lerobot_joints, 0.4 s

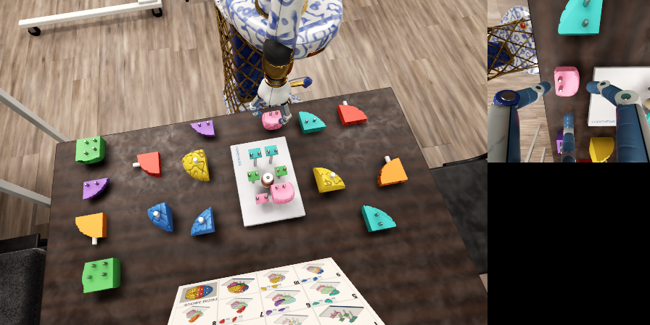R joints 25 33 -7 139 25 9 -9, 316 -154 829, 1 0 -100, 70 -72 1, 64, tips 0 -40 146, 35 20 146, -35 20 146. Torso joints 573. Base. Camera 718 -415 1566, -36 14 -92, 43 90 -3
{"j1.pos": 25.0, "j2.pos": 33.3, "j3.pos": -6.6, "j4.pos": 138.6, "j5.pos": 25.0, "j6.pos": 8.7, "j7.pos": -9.5, "grip.pos": 45, "thumb_x.pos": 0.0, "thumb_y.pos": -39.9, "thumb_z.pos": 146.2, "index_x.pos": 34.6, "index_y.pos": 19.9, "index_z.pos": 146.4, "middle_x.pos": -34.7, "middle_y.pos": 19.7, "middle_z.pos": 146.2, "t1.pos": 573.1, "forward.pos": 0.0, "left.pos": 0.0, "turn_left.pos": 0.0}

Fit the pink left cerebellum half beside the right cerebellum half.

{"j1.pos": 26.5, "j2.pos": 34.9, "j3.pos": -4.9, "j4.pos": 138.7, "j5.pos": 25.4, "j6.pos": 6.8, "j7.pos": -10.0, "grip.pos": 53, "thumb_x.pos": 0.0, "thumb_y.pos": -45.9, "thumb_z.pos": 146.2, "index_x.pos": 39.6, "index_y.pos": 22.9, "index_z.pos": 146.4, "middle_x.pos": -39.7, "middle_y.pos": 22.7, "middle_z.pos": 146.2, "t1.pos": 573.1, "forward.pos": -0.2, "left.pos": 0.0, "turn_left.pos": 0.0}
